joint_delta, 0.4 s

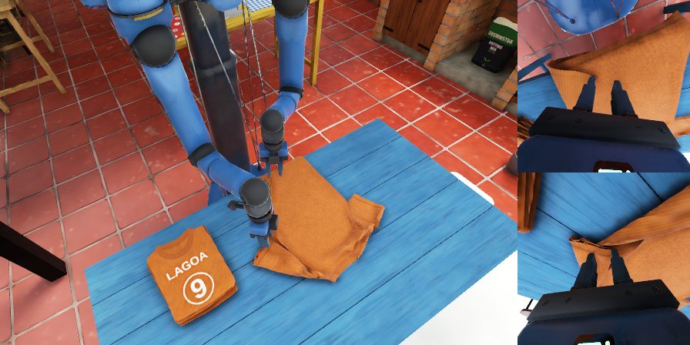R joints -8 10 107 0 -109 -38, 504 -161 839, 13 1 -99, -71 70 -9, 28. L joints -46 -10 127 -2 -110 16, 292 5 830, 11 -6 -99, 50 87 0, 31. Torso joints 638. Base. Camera 863 -331 1676, -56 27 -79, 51 86 -7

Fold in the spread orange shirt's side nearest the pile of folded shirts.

R481500498495495360502 L485523475510503466500 B500500500
